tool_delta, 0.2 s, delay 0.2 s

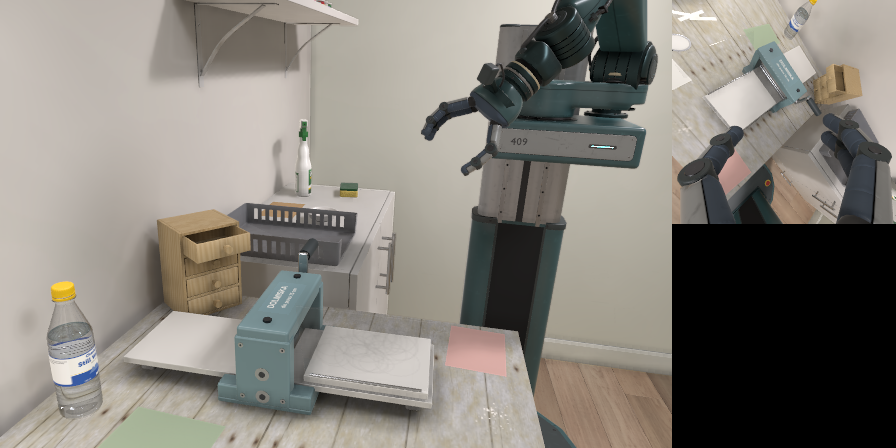R 177 129 774, -69 72 -5, -56 -49 67, 74, tips 0 -46 122, 10 42 123, -10 42 123. Camera 518, 1 32 95, 100 -3 0

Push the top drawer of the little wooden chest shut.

R491550588508494466490t500501500i500494500m500494500
